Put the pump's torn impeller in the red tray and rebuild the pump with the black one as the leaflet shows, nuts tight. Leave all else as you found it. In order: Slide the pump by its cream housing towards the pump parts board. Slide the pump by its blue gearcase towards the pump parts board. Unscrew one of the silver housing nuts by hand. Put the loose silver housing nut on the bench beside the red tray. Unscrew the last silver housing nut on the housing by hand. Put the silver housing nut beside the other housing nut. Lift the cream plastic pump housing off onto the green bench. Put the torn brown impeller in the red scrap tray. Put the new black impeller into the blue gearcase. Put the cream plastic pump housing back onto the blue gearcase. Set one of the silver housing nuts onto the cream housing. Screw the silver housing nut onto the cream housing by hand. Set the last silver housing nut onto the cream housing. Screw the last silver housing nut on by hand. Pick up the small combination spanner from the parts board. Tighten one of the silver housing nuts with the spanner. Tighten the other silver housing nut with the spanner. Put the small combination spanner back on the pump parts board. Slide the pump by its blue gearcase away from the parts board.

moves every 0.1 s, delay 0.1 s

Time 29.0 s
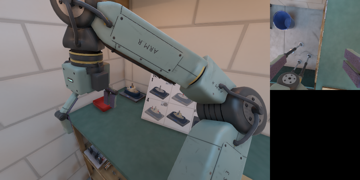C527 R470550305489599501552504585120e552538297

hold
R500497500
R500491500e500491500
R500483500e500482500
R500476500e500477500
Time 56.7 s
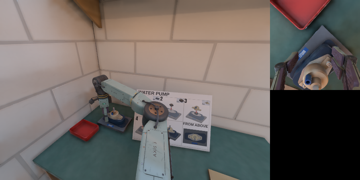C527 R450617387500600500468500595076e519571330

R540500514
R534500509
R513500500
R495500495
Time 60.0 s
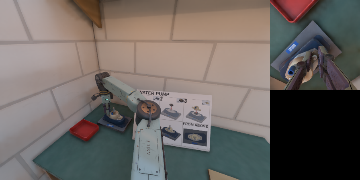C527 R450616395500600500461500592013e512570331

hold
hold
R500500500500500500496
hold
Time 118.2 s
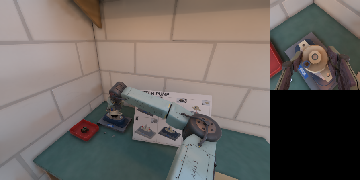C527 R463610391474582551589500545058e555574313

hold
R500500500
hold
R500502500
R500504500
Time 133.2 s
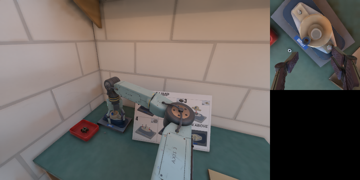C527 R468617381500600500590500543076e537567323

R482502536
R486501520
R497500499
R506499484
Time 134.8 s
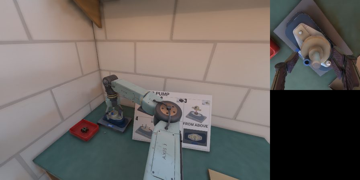C527 R465618386500600500590500543076e529568326

R511499477
R508500490
R499500510
R487500534
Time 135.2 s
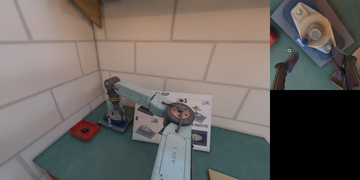C527 R469617379500600500590500543076e538567322

R483501537
R489501522
hold
hold
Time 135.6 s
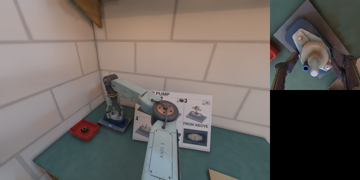C527 R464617390500600499590500543076e527568327

hold
R498500498
R497500495
R501500490
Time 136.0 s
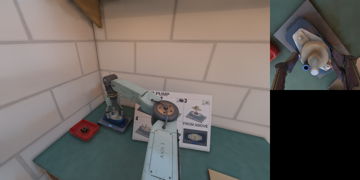C527 R463617389500600500590500543076e527568327

R506500486
R508500482
R508499481
R508500481
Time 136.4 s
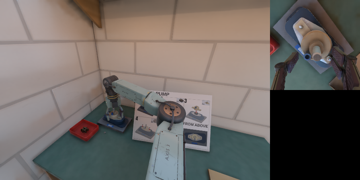C527 R466618384500600500590500543076e532567325

R508500483
R507500489
R503499501
R493500523
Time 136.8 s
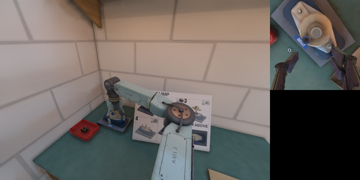C527 R469617379500600500590500543076e538567322

R484501539
R485501530
R493500513
hold
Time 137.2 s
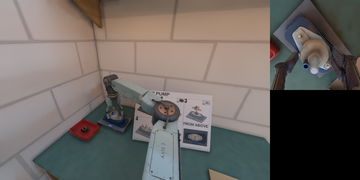C527 R464618389500600499590500543076e527568327

hold
R498501499
R496500497
R499500493
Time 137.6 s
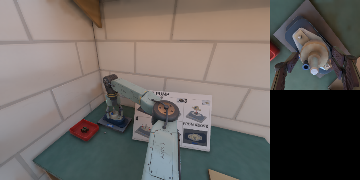C527 R463618389500600500590500543076e527568327

R503500489
R506500486
R506500486
R505499492
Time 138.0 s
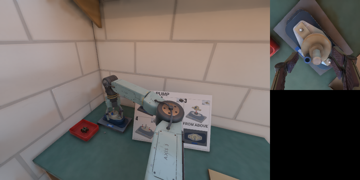C527 R465618385500600501590499543076e532567325

R504500499
R498500512
R493500520
R493500515
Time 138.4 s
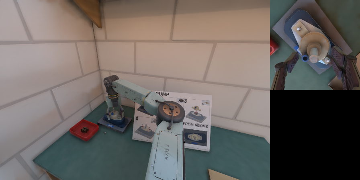C527 R465617387500600500590500543076e531567325

hold
R500500501501500500500
hold
R500498500
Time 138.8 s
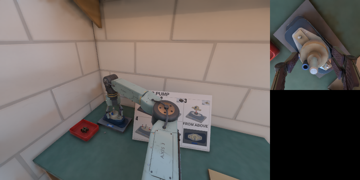C527 R464617390500600500590500543076e528568327

R500488500
R500477500
R500471500
R500468500
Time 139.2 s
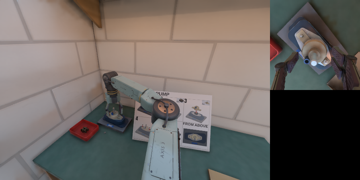C527 R464610390500600500590500543076e526564326

R500469500
R499470499500499500460
R498476496500494500460
R495483493500486500460
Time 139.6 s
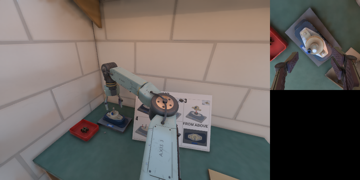C527 R464597389500600500589500546073e524558325

R492493487500476499460
R488499483500467500460
R487504480500462500466
R487508479499461500500
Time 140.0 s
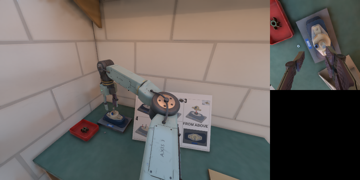C527 R459596383500600501561499579040e525558325

R487511479499460500500e504512503
R487514479500461500500e505512503
R487524480500461500500e508506499
R488536480500462500500e507508500
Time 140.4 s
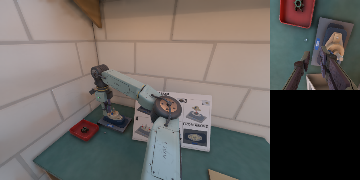C527 R454601375500600501516499599024e527562325

R490546482499467500500e507521503
R491550485499472500500e505527505
R493543489499479500500
R495532492500485500500
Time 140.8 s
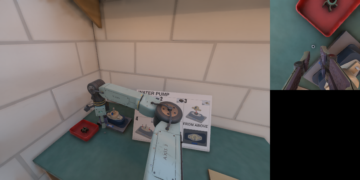C527 R450622367501600500467500594024e530571326

R498516496
R499506499500498500500
R500500500
hold
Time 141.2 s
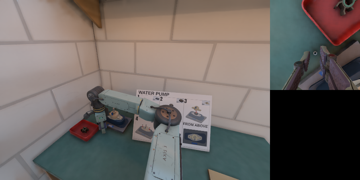C527 R449627366501600500461500592024e530573327

R500498500
R499490501
R499485501
R500495500
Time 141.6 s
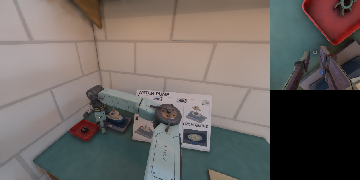C527 R449623366501600500461500592024e530571327

R500512499
R500521500
R500521500
R500516500
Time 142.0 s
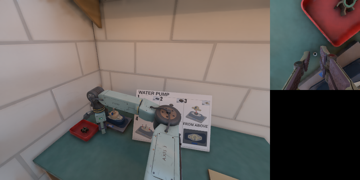C527 R449628366501600500461500592024e530573327

R500511500
R500506500
R500503500
hold
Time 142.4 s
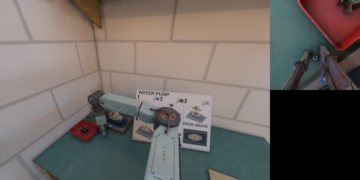C527 R449633366501600500461500592024e530576327

R500500500500499501483
hold
R500500500500500500500
hold
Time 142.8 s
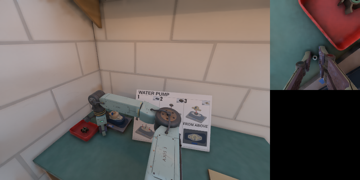C527 R449633366500600500460500592014e531576327

hold
hold
R500500500500500500496
hold
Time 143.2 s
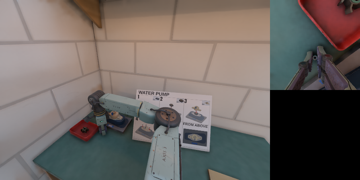C527 R449633366500600500461500592009e530576327

hold
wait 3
R500490500
R500479500
R500473500
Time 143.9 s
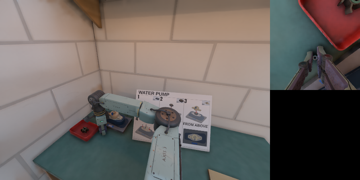C527 R449630366500600500461500592009e530574327

R500472501
R500469509
R501464519500502500500
R502463532500503500500
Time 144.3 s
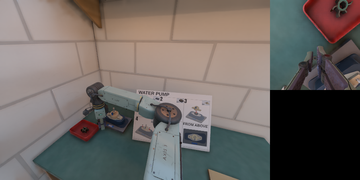C527 R449618369500600500461500592009e528568327

R502464543500503500500
R503472548500504500500
R503480548501504499500
R502497537501503499500
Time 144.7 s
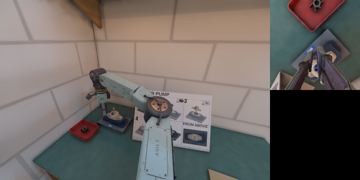C527 R450604386499600499466501594009e514563329

R501510526
R501520513
R501522504
R500515500
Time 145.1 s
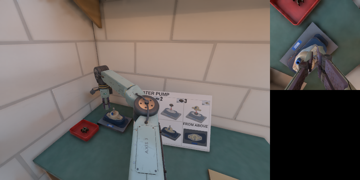C527 R450607395500600499468501595009e509565330

R500506500
hold
hold
R500501500
R500504500
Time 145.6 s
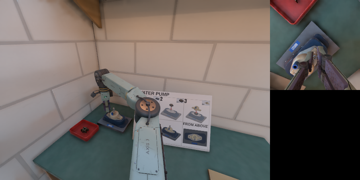C527 R451611395500600500468500595009e511566330

R500506501
R500506501
R500506500
R500506500
